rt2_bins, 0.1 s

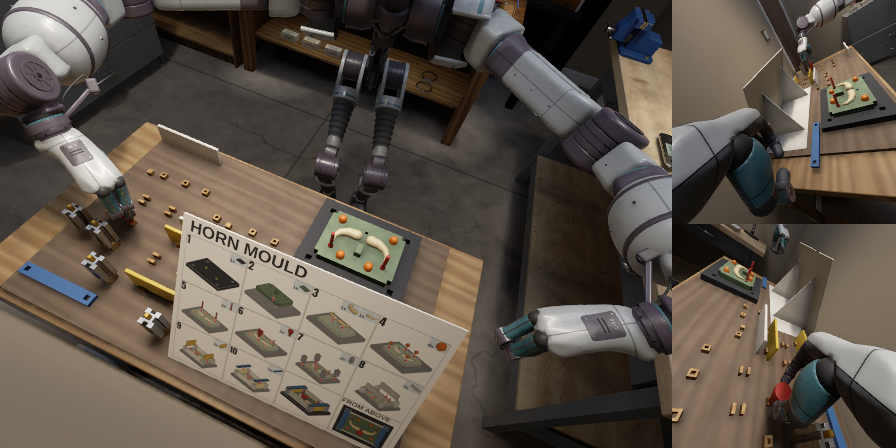R 781 -474 881, 3 2 -100, 59 81 3, 16, tips 22 31 153, 23 82 155, 9 55 93. L 930 301 956, 3 -13 -99, -26 96 -13, 8, tips 24 -38 133, 26 -79 135, 9 -54 93. Base. Camera 1135 -41 1494, -57 1 -82, -16 98 13

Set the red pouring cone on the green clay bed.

0 128 128 129 128 128 128 254 128 129 127 128 128 128 128 128 128 128 128 128 128 128 128 237 128 128 128 128 128 128 128 128 128 128 128 128
